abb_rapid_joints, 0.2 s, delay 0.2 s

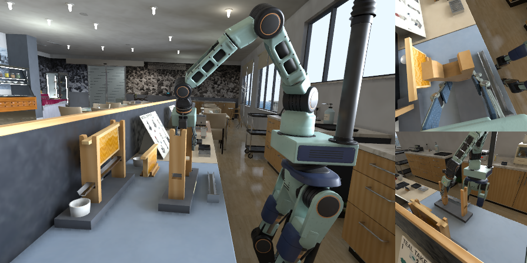R joints -43 44 -44 106 3 45 98, 497 -41 180, -3 -45 -89, -100 6 1, 55. Torso joints 430. Base. Camera 427 911 408, 2 -99 -17, -100 -3 4
MoveAbsJ [-43.3,43.9,-43.8,105.6,3.0,45.3,98.1], vmax, fine, tool0;
g_MoveTo 55.0;
Set_torso [430.3];
Set_base [0.0,0.0,0.0];

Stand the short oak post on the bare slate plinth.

MoveAbsJ [-42.9,45.1,-43.2,105.8,3.5,44.1,98.2], vmax, fine, tool0;
g_MoveTo 45.3;
Set_base [-0.1,0.0,0.0];
